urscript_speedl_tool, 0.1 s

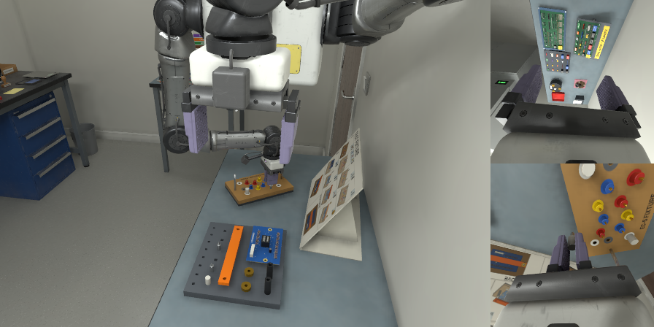R 99 685 1073, -1 100 -1, -33 0 94, 14. L -4 173 351, 0 100 0, 97 0 -24, 94. Base. Camera 779, 0 50 87, 100 0 0

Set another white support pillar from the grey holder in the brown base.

speedl(in_tool([-0.131, 0.109, 0.003, 0.00, 0.00, 0.00]), a=5) # right
rq_move(232) # right
speedl(in_tool([0.000, 0.000, 0.000, 0.00, 0.00, 0.00]), a=5) # left
rq_move(0) # left
set_base([0.000, 0.000, 0.00])
